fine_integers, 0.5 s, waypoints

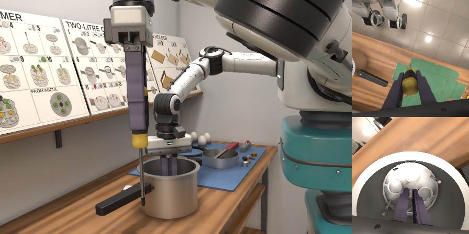R 444 -34 49, 0 0 -100, 86 51 0, 11. L 382 330 328, 0 0 -100, -26 97 0, 29. Base. Camera 194 789 412, 26 -95 -16, -97 -26 -3
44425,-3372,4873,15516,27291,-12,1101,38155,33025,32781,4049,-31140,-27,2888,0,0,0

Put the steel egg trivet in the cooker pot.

44425,-3372,5673,15356,27436,-69,3501,38233,33035,32819,4149,-31126,-34,19,-7,-21,-6
